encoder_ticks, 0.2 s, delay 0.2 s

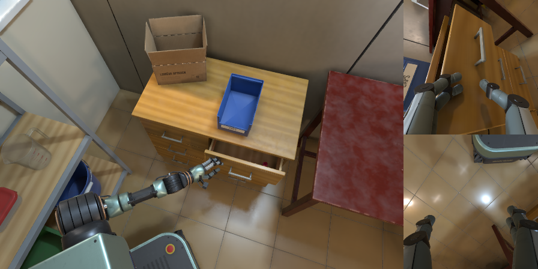R joints 6 0 109 0 -115 -90, 432 -238 539, 0 0 -100, 0 100 0, 126, tips 0 -75 146, 12 74 147, -12 74 147. L joints -20 16 106 -2 -17 35, 522 312 543, 93 1 -36, -34 -29 -89, 30, tips 0 25 145, 12 -24 147, -12 -21 146. Torso joints 432. Camera 330 12 1625, 17 40 -90, 89 -45 -4
2116,2048,3292,2048,737,1024,126,0,-75,146,12,74,147,-12,74,147,1817,2230,3256,2030,1855,2441,30,0,25,145,12,-24,147,-12,-21,146,432

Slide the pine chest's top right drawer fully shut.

2116,2048,3292,2048,737,1024,126,0,-75,146,12,74,147,-12,74,147,1900,2238,3172,1881,1851,2579,39,0,24,145,12,-24,147,-12,-39,149,432
